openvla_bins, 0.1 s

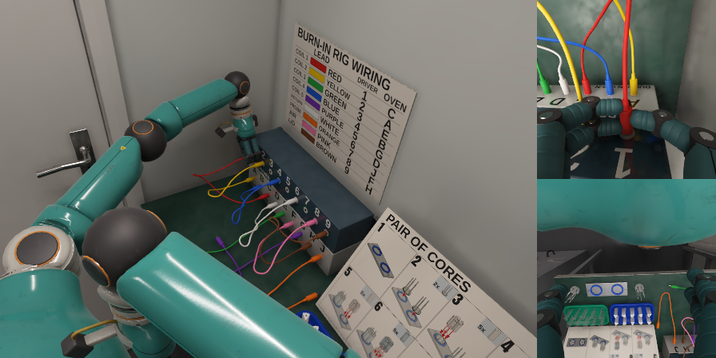R -139 239 502, -5 76 65, -52 -57 63, 126, tips 0 -75 146, 12 74 147, -12 74 147. L -59 -61 1177, 11 81 58, -41 -49 77, 5, tips 0 12 129, 12 -10 130, -12 -10 131. Base. Camera 840, 6 -76 -64

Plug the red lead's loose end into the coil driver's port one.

128 128 128 128 128 128 255 128 128 128 128 128 128 128 128 128 129 127 129 128 128 128 0 128 128 128 128 128 128 128 128 128 128 128 128
